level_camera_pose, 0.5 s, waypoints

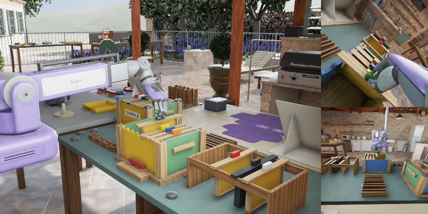R -4 389 1353, -3 100 0, 71 2 -70, 9, tips 16 36 123, 23 61 122, 4 59 123, -12 66 120, -28 67 108. Base. Camera 1398, 0 25 97, 100 0 0
R499597588497600500571502430009t500500500i500500500m500500500r500500500l500500500 B500500500

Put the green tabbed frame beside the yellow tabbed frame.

R499607588497600500571502430000t500508497i500497499m500495498 B499500500
